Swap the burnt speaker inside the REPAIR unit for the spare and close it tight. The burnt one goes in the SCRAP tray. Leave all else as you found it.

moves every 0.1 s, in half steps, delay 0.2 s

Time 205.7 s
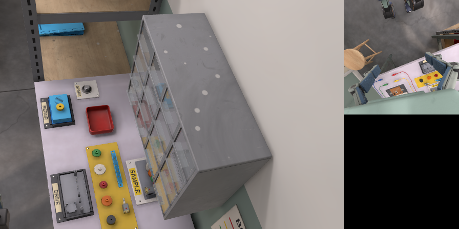C555 R445715294499600500487500599138e374594301

hold
B502502500
B506507500
B512514500
B518520499
B523526499
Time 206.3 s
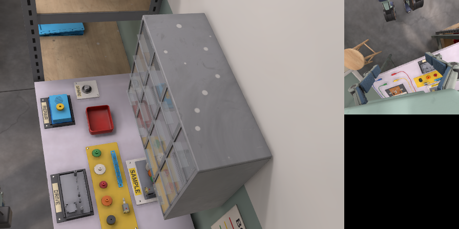C555 R447715297499600500488500599138e376594305

B526530499
B529532499
B529533499
B529533499
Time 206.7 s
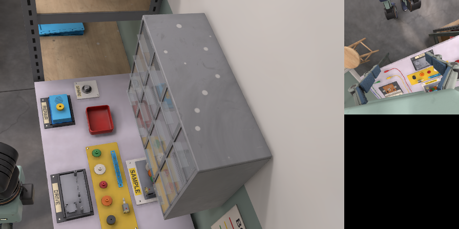C555 R456715309499600500488500599138e383594315

B526530500
B523526500
B519521499
B514515499
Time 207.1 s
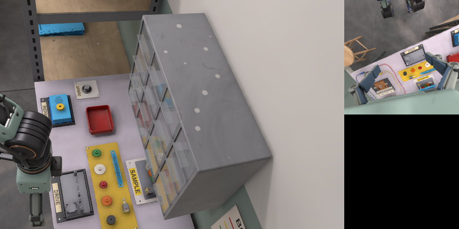C555 R467715326499600500488500599138e396594333

B508509500
hold
hold
hold
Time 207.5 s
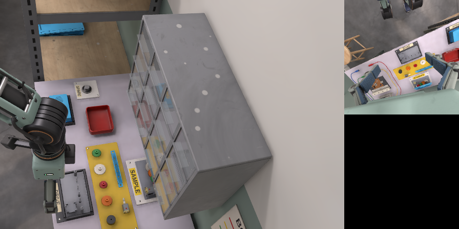C555 R471715331499600500488500599138e400594338

hold
hold
R496504520500520500460
R494510546499542498460
R491516576499570498460
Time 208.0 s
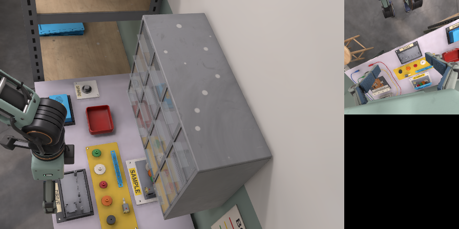C555 R470715331499600500490500600138e399594339

R486522598502594499463
R485524610502604499500
R483524611500606500500
R483524611503606501500
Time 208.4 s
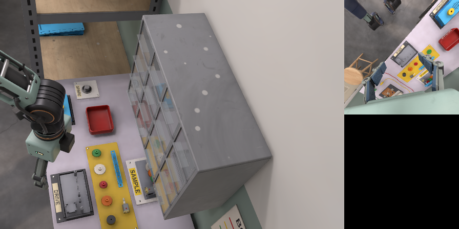C555 R469719346500600500539500592099e399594345

R484524613503606501500
R483524611502608499500
R483524611502606499500
R483524611502606499500
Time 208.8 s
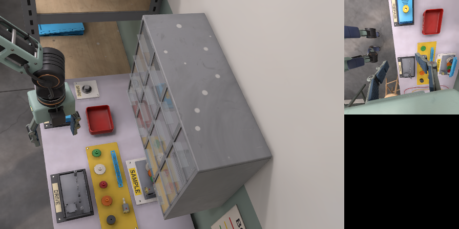C555 R465725374500600500597501526089e399598363

R485526610503608501500
R486528607502604499500
R486532598502598499500
R488534575502578499500e487538569
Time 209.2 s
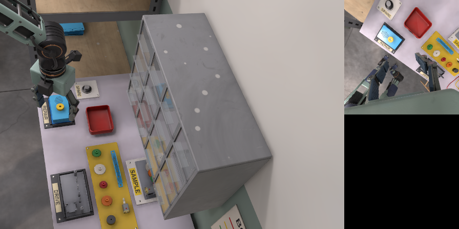C555 R462730398500600500585500447089e398604380

R493536544500552500500e487536560
R496542520502532499500e493534548
R501542506502518499500e498532537
R501528497502510499500e498520523
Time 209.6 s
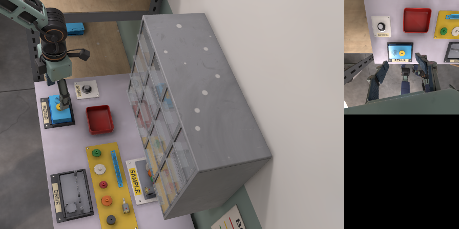C555 R460738412500600499547499412089e395613394

R500510500e495510513
R500500500500500500500e494506510
R500500500e495506507
Re497502504
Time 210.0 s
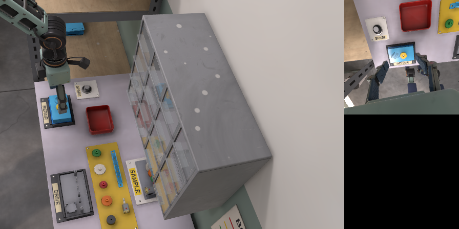C555 R460743412500600500541500409089e395616397

hold
hold
hold
R506504495500500500460
R513512489500500500460
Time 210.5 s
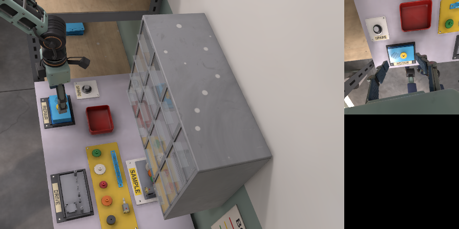C555 R460743412500600500541500409089e394616398

R509528491500500500460
R503538496500500500460
R500534500500500500471
R500524500
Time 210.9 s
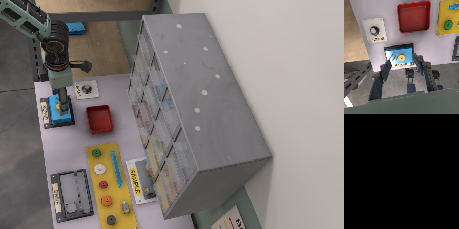C555 R462748411500600500541500409058e397619399

hold
R500504500
hold
R500500500500500500463
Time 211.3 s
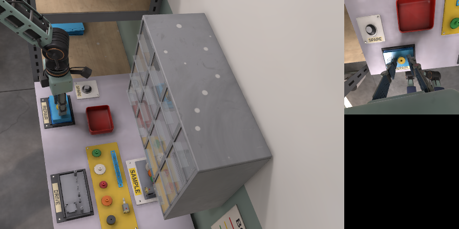C555 R462752411500600500541500409036e399621400

hold
hold
hold
hold
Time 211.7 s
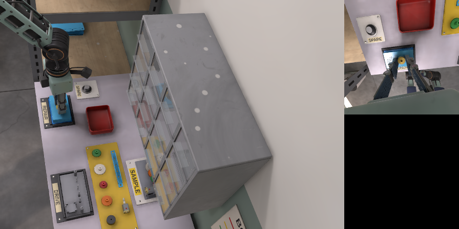C555 R462752411500600500541500409024e399621400

hold
R500500500500450500500
R503500501500400500500
R502500499500384500500
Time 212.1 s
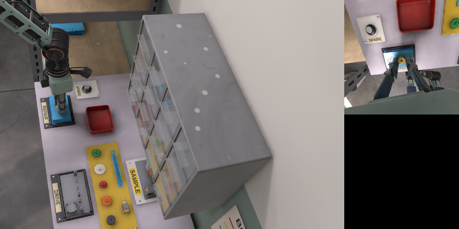C555 R462752411500600500546500411023e400620399

R502500499500386500500
R502500499500384500500
R502500499502382499500
R503500501502384499500
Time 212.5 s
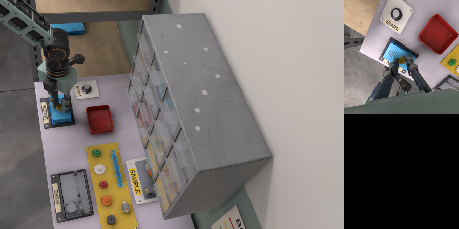C555 R462752411500600499594500467023e404618393

R503500501500384500500
R503500501499384498500
R503500501499384498500
R503498501500382500500
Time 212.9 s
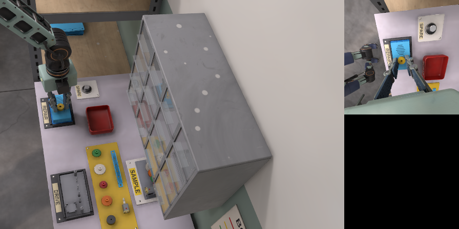C555 R462752411500600500578501562023e411615384

R503498501500384500500
R503500501502384499500
R503500501502382499500
R503500501500384500500
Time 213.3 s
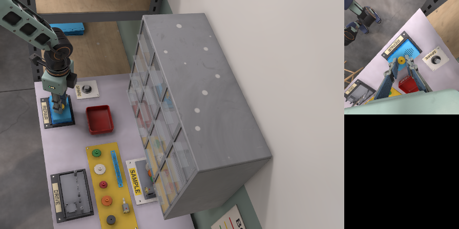C555 R462752411500600499500501600023e416615377

R503500501500386500500
R503500501499384498500
R503500501499384498500
R503500501499384498500
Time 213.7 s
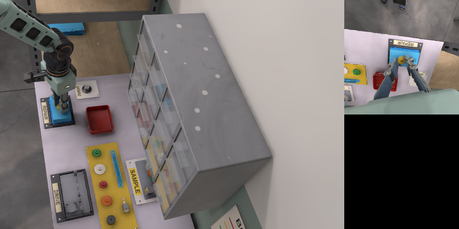C555 R462752411499600500422500562023e421616369

R503500501499384498500
R503500501499384498500
R503500501499384498500
R503500501500384500500
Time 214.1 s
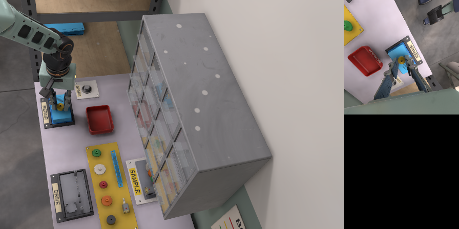C555 R462752411500600500401500489023e425617363

R503500501502384499500
R503500501502384499500
R503500501501384497500
R503500501501382497500
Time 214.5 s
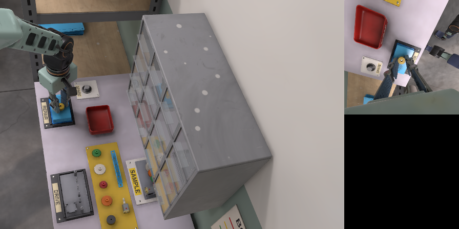C555 R461752411499600500455499411023e432622354

R503500501502384499500
R502502499500384500500
R502502499500392500510
R499502498500434500500
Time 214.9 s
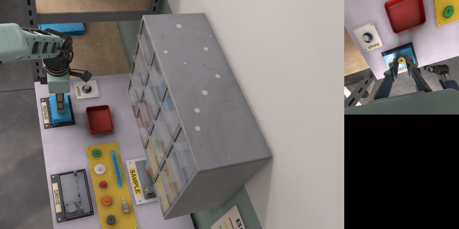C555 R462751411500600500542500409023e437627347

R497502499500478500500
R497502499
hold
R500500500500500500500
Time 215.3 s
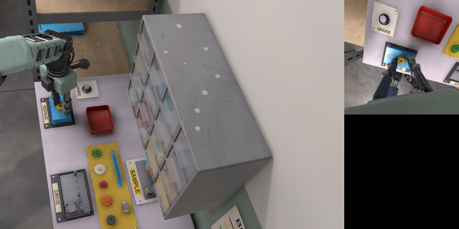C555 R462752411500600500575500434033e438629344

hold
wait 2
R498500501500550500500
R498500501500600500500e486480522
R498500501500616500500
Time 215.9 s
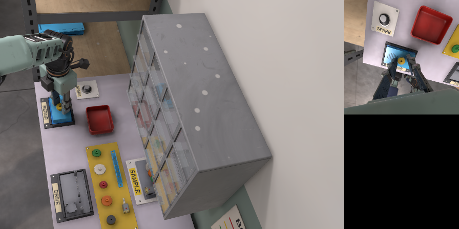C555 R462752411500600500571500430033e437628346

R500500500501616502500
R500500500501616502500
R500500500500618500500
R500500500500614500500
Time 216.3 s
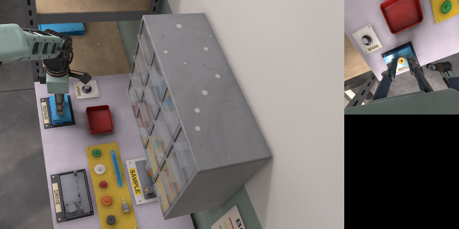C555 R462752411500600500491500400033e433623352

R500500500500616500500
R500500500500616500500
R501498502500616500500
R500498500500616500500
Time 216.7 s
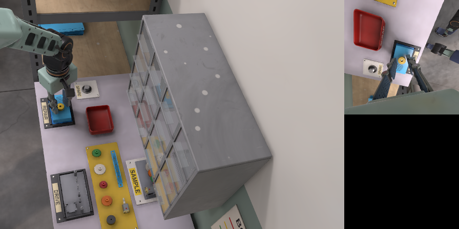C555 R462752411500600500417500445033e428619360

R500500500502616499500
R500500500503616501500
R500500500501616502500
R500500500500616500500
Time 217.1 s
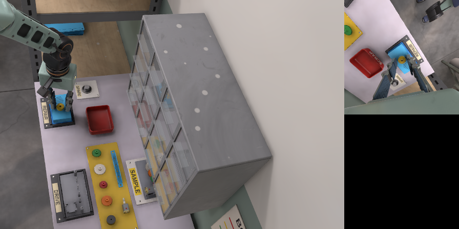C555 R462752411500600500404500530033e422616367

R498500501500616500500
R500500500501616502500
R502500499501616502500
R500500500500616500500
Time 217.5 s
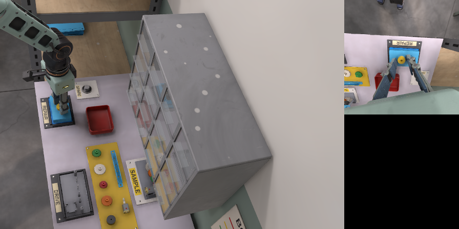C555 R462752411500600500463500593033e417615375

R498500501500616500500
R500502500500616500500
R501502497500618500500
R500500500500614500500
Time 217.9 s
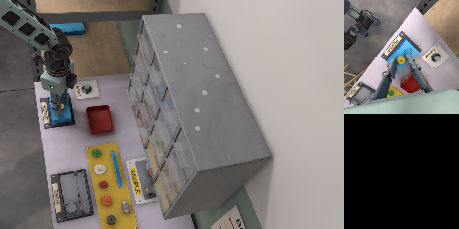C555 R462752411500600500550500587033e412615383

R498500501501616502500
R500500500500616500500
R500500500500616500500
R498502501500616500500
